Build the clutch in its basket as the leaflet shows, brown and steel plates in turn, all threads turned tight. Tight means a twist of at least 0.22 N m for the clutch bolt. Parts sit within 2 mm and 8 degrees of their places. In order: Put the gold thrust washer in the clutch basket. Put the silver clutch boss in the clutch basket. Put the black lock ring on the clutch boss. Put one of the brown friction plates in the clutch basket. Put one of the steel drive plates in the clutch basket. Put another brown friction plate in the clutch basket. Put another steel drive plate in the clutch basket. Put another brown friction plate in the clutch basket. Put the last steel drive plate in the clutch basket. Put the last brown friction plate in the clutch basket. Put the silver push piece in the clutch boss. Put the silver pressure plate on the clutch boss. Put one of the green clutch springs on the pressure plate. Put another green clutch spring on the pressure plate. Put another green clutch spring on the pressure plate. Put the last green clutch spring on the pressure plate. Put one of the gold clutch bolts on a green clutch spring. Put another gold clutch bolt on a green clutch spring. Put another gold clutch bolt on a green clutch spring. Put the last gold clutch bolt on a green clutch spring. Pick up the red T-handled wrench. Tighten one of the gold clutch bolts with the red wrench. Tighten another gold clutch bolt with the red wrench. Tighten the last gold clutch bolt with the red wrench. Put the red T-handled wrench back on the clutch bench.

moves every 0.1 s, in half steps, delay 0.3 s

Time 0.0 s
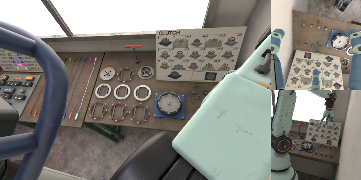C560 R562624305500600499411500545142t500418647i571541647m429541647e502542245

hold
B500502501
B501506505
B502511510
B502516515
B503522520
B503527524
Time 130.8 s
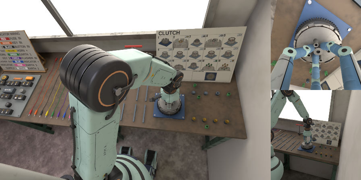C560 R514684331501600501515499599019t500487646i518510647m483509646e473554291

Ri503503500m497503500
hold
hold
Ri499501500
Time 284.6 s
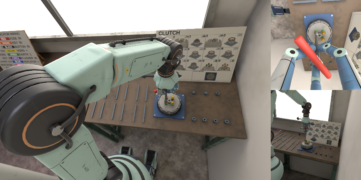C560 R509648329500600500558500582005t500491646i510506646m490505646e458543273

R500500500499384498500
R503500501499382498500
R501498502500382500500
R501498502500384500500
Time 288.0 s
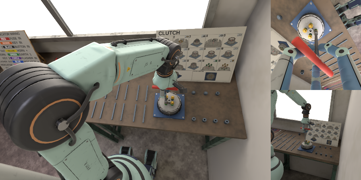C560 R508651331500600499402500482013t500487646i513508646m487507647e459544274

R510500510500580500500
R516500505503584501500
R519500501502584499500
R517500498500584500500
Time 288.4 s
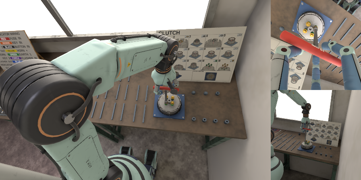C560 R508651335500600499403500525030t500477646i520512646m480512647e459545276

R516500496500582500500
R511500496500560500500t500500501
R505500497500534500500
R501500497500516500500t500499501i495501500
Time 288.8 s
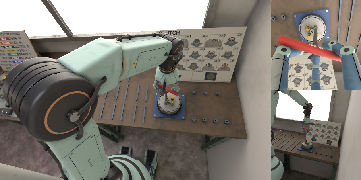C560 R511651335500600499431500572030t500477646i521511647m480511647e461545277

Ri494501499
R500500500t500499500i493501499
Ri492501499
R500500500500498500500i492501499
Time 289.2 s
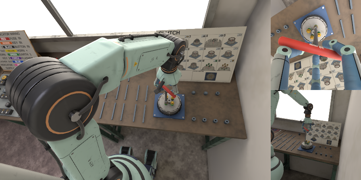C560 R513651334500600499456501590032t500478647i524511647m480511647e462545278

R495500503500474500500t500499500i491501498
R490500503501446502500i492500498
R485500494501426502500
R485500485500418500500i501499500
R488500479500432500500i504499501
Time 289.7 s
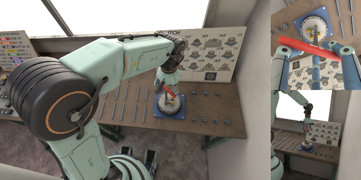C560 R512651334500600499452501588031t500477647i521512647m480511647e461545278

R496500477500454500500
R501500481500476500500t500501500i503500501
R501500490
Ri501500500
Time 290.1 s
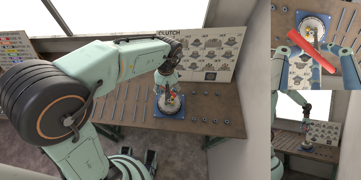C560 R509651332500600499413500550028t500476647i516512646m480511647e459544275

Ri501500500
hold
R499500498
Rt500505500i496497500m504498500
hold
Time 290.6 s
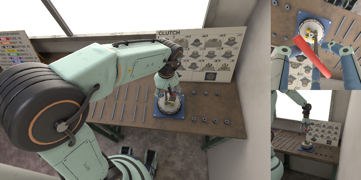C560 R509651329499600500407500536029t500477647i519511647m480511647e459544274

Rt500505500i496497500m504497500
Rt500505500i495498500m504497500
Rt500505500i495498500m504497500
Rt500505500i495498500m505498500
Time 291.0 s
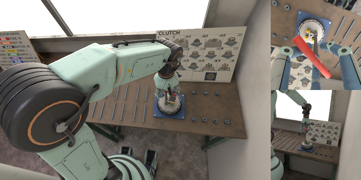C560 R509651329500600499407500536022t500482647i517509647m483510647e459544274

Rt500505500i495497500m505498500
Rt500505500i495497500m505498500
Rt500506500i495497500m505497500
Rt500503499i496498498m503498498
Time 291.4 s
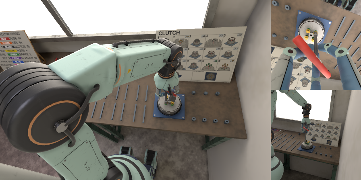C560 R509651329499600499407500536012t500487647i512507647m487507647e459544274

Rt500506496i491495494m508495494
Rt500510493i486492490m513492490
Rt500511493i486492490m514492491
Rt500510494i487492491
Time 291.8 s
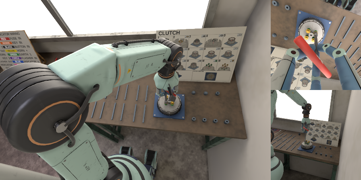C560 R509650329499600499407500536007t500490648i510506648m490506647e458544274

hold
hold
Ri487493492
hold
R500496500
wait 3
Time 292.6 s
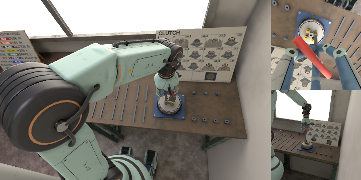C560 R509651329499600499407500536005t500490646i509505646m490506646e459544274

R500498500500494500500
R500498500500492500500
R502490499500492500500
R500482500500492500500
R501474502500488500500
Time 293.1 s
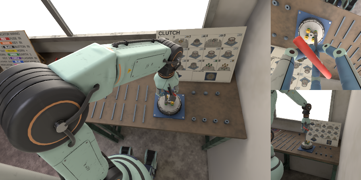C560 R509650329499600499406500535005t500490646i509505646m490506646e459544274

R501470506500478500500
R502478517500456500500
R505490525500436500500
R505502527500434500500
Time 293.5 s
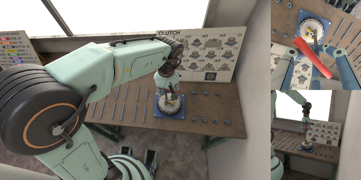C560 R509647329499600499404500528005t500490646i509505646m490506646e458543273

R505508525500444500500
R502510520500460500500
R501510515502474499500
R502504508502486499500
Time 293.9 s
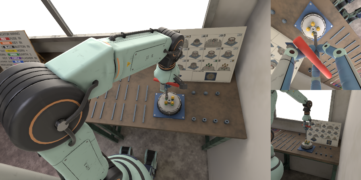C560 R510644333500600499400499493005t500490646i509505646m490506646e459544275

R502500504
hold
hold
hold
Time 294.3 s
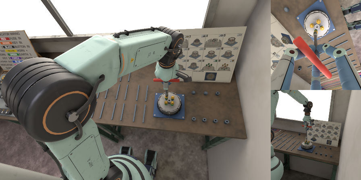C560 R511646337500600499406500466005t500490646i509505646m490506646e461545277

hold
R499500498
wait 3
R497504499500502500500
R495506498500504500500
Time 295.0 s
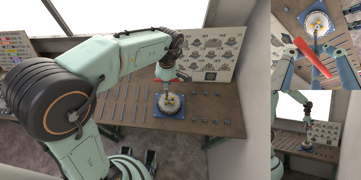C560 R511647337500600500406500466005t500490646i509505646m490506646e461545277

R496504497
R499502498
R500506500
R500510500500504500500
R500510500500516500500
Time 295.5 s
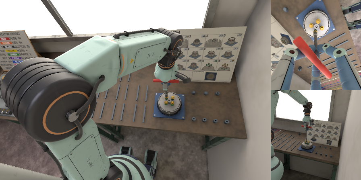C560 R510648337500600499405500468005t500490646i509505646m490506646e460545277

R501506502500532500500
R501502502500566500500
R500500500500598500500t500509495i486494491
R502500499500612500500
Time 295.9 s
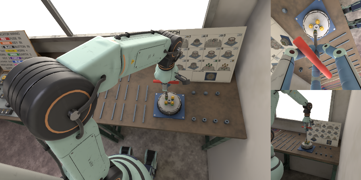C560 R510649337500600500404500473005t500490646i509505646m490506646e461545278

R502500499500614500500
R502500499500616500500
R500500500500616500500
R498500501500616500500
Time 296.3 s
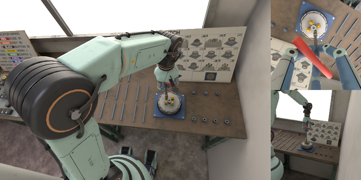C560 R510650337500600499407500536005t500491646i509506646m490506646e461546278

R498500501500616500500
R498500501500616500500
R498500501501616502500
R500500500501614502500
